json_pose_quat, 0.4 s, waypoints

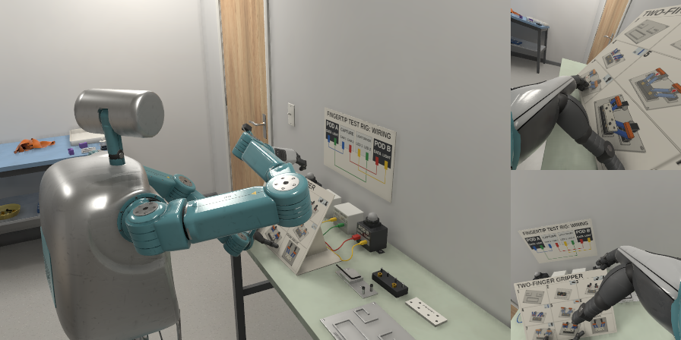R 548 -29 386, 38 66 -64, 87 -50 0, 96, tips 15 -13 123, 21 105 124, 4 106 126. L 605 160 28, 88 -8 -47, -9 -100 0, 96, tips 15 37 106, 21 -129 107, 4 -131 108. Base. Camera -172 -1079 849, 48 81 -35, 85 -52 -4
{"right": {"position": [0.548, -0.029, 0.386], "rotation": [0.211, -0.784, -0.455, -0.365], "gripper": 0.096, "thumb": [0.015, -0.013, 0.123], "index": [0.021, 0.105, 0.124], "middle": [0.004, 0.106, 0.126]}, "left": {"position": [0.605, 0.160, 0.028], "rotation": [0.022, 0.857, -0.037, 0.514], "gripper": 0.096, "thumb": [0.015, 0.037, 0.106], "index": [0.021, -0.129, 0.107], "middle": [0.004, -0.131, 0.108]}, "base": [0.000, 0.000, 0.000]}

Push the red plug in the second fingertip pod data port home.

{"right": {"position": [0.549, -0.029, 0.386], "index": [0.021, 0.105, 0.125], "middle": [0.004, 0.106, 0.125]}, "left": {"position": [0.650, 0.154, 0.028], "thumb": [0.015, 0.036, 0.106], "index": [0.021, -0.130, 0.108], "middle": [0.004, -0.129, 0.109]}}
